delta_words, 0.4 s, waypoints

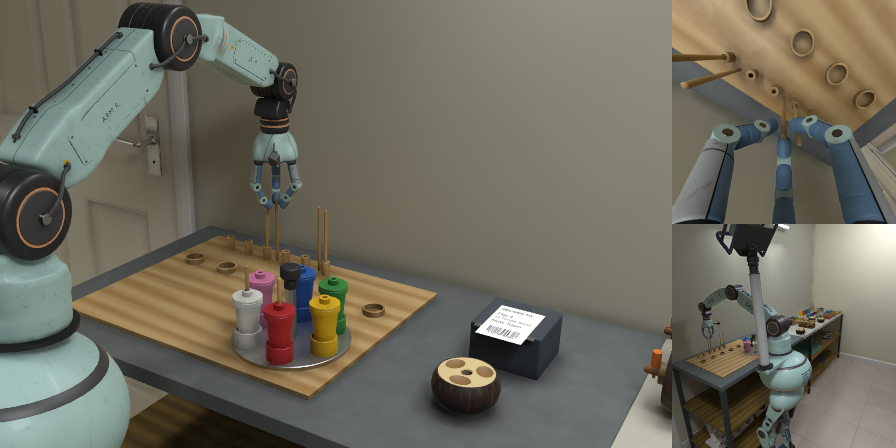R -121 538 1584, 0 100 1, -89 0 45, 16, tips 0 -16 146, 14 8 146, -14 8 146. Base. Camera 683, 0 35 94, 100 -1 0

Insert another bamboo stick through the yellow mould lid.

R down 5 tipaway 0 close 12t500506500i495498500m506497500 B500500500
